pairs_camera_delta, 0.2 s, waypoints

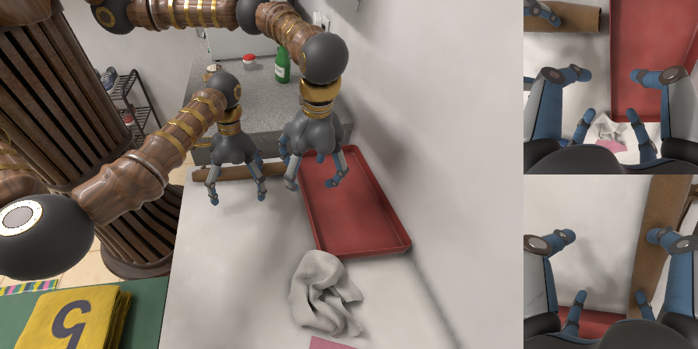R -73 25 736, 6 78 63, 65 -51 57, 165, tips 0 -92 179, 93 0 178, 0 93 179, -92 0 179. L 120 -9 625, 5 67 74, 64 -59 50, 100, tips 0 60 179, 59 0 179, 0 -59 179, -60 0 179. Base. Camera 1419, -5 -68 -74

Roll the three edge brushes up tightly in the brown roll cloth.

R: position x=+0 y=-5 z=-6 rotation rx=-0.4 ry=+0.3 rz=-0.1 grip=+1 thumb thumb_x=+0 thumb_y=+0 thumb_z=+0 index index_x=+1 index_y=+1 index_z=+0 middle middle_x=+0 middle_y=+1 middle_z=+0 ring ring_x=+0 ring_y=+0 ring_z=+0 | L: position x=+0 y=+0 z=+0 grip=-1 thumb thumb_x=+0 thumb_y=+0 thumb_z=+0 index index_x=+0 index_y=+0 index_z=+0 middle middle_x=+0 middle_y=+0 middle_z=+0 ring ring_x=+0 ring_y=+0 ring_z=+0 | base forward=+0 left=+0 turn_left=+0.0
